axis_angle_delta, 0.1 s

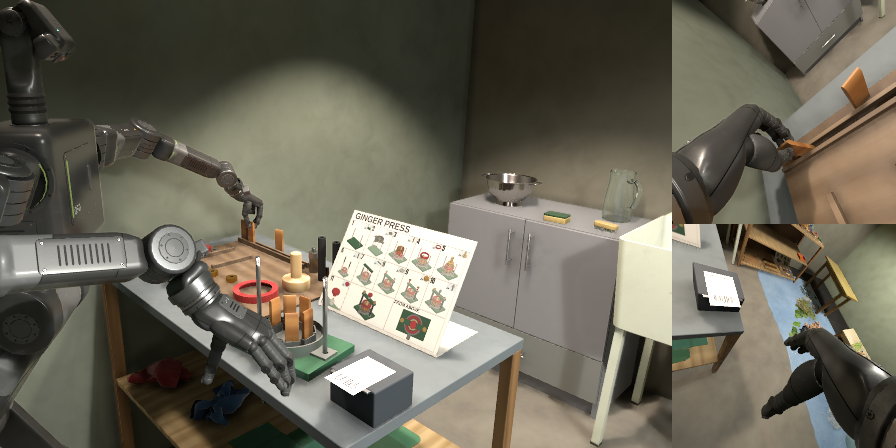R 400 -402 991, 0 0 -100, 99 -17 0, 96, tips 15 -12 123, 21 106 124, 4 106 125, -13 107 122, -28 104 102. L 382 757 888, -8 12 -99, -82 -57 0, 3, tips 15 -37 124, 24 -56 126, 6 -56 125, -10 -40 63, -21 -39 57. Base. Camera 435 -1117 1434, 13 95 -28, 99 -13 1

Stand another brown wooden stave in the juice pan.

right position: 0.0 0.0 0.0; thumb: 0.0 0.0 0.0
left position: 0.0 -0.1 2.8; gripper: 0.0; thumb: 0.2 -2.1 -0.8; index: -0.2 1.3 -0.5; middle: -0.1 0.9 -0.5; ring: 0.0 0.0 -0.2; little: 0.1 -0.1 -0.3
base: 0.0 0.0 0.0
